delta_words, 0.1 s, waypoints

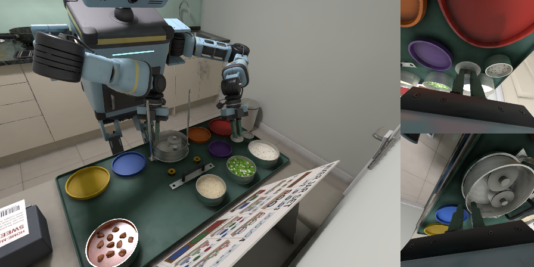R -145 498 626, 1 93 -37, 100 -2 -2, 18. L 208 515 706, 23 87 -44, 89 0 45, 14. Base. Camera 572, 5 59 80, 100 -9 0

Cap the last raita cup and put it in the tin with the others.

R left 8 up 14 away 4 tipaway 0 L right 17 up 34 away 10 cw 5 close 14 B500500500
